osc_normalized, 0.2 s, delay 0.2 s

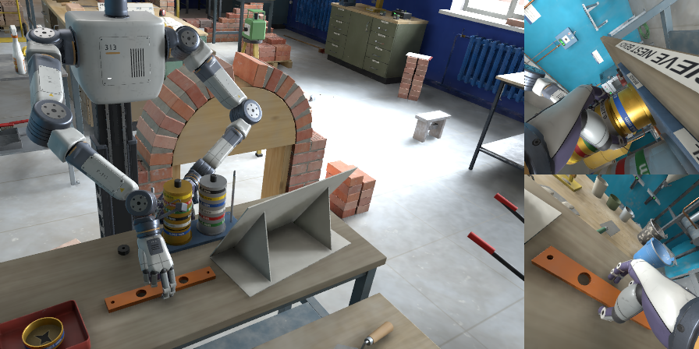R 725 -101 21, 0 0 -100, 100 -1 0, 58, tips 15 11 124, 23 83 125, 6 84 125, -10 40 66, -21 39 59. L 536 15 79, 95 -26 -15, 26 96 1, 75, tips 15 -3 124, 21 -93 125, 4 -93 126, -12 -92 122, -25 -92 108. Base. Camera 1555 -395 856, -72 50 -49, 52 85 10

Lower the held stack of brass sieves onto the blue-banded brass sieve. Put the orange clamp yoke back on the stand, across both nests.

[-0.001, 0.000, -0.005, 0.000, 0.000, 0.000, 0.15, 0.001, 0.016, 0.000, 0.000, -0.026, 0.000, 0.000, -0.026, 0.000, 0.000, 0.000, 0.000, 0.000, 0.000, 0.000, 0.002, 0.000, -0.006, 0.000, 0.000, 0.000, -0.24, 0.000, 0.000, 0.000, 0.000, 0.000, 0.000, 0.000, 0.000, 0.000, 0.000, 0.000, 0.000, 0.000, 0.000, 0.000, 0.000, 0.000, 0.000]
